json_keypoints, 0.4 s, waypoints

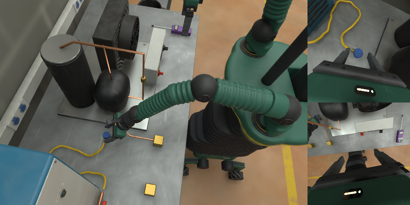R 431 -132 499, 0 0 -100, 0 -100 0, 110. L 741 220 78, 56 8 -82, 14 -99 0, 66. Camera 539 575 1097, -1 -48 -88, -100 -7 5
{"right": {"points": [431.5, -132.1, 618.9, 431.2, -67.1, 498.9, 431.3, -197.1, 499.0]}, "left": {"points": [674.0, 210.0, 176.4, 747.4, 176.8, 77.5, 735.4, 262.4, 77.6]}}

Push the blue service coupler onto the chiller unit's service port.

{"right": {"points": [430.7, -132.3, 619.0, 430.6, -67.3, 499.0, 430.6, -197.3, 499.0]}, "left": {"points": [676.2, 210.4, 167.7, 750.1, 177.1, 69.2, 738.1, 262.6, 69.2]}}
